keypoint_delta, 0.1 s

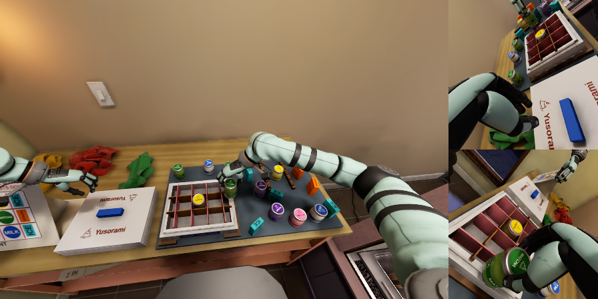R 26 478 317, 0 100 0, -100 0 -5, 42, tips 12 12 104, 18 66 105, 3 66 105. L -454 443 264, 0 100 0, -86 0 -52, 15, tips 13 -25 104, 18 -53 106, 3 -54 105. Base. Camera 646, 0 69 72, 100 -1 0

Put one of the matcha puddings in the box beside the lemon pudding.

R451499512484500503514500497t502522496i499486497m501492498 L500500500503500502496500497t500501500i500499500m499500500 B500500500
